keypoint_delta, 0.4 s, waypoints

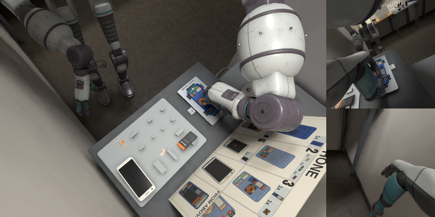R -323 909 402, 1 100 0, -22 0 -98, 119, tips 21 -14 152, 30 130 154, 6 130 154. L 218 609 263, 5 100 7, 73 1 -68, 0, tips 24 -44 133, 27 -72 136, 9 -56 79. Base. Camera 1482, 5 93 38, 100 -5 0

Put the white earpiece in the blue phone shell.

R500500500t500500500i500500500m500500500 L500513499495500505502500499t501495498i501505497m500500500 B500500500
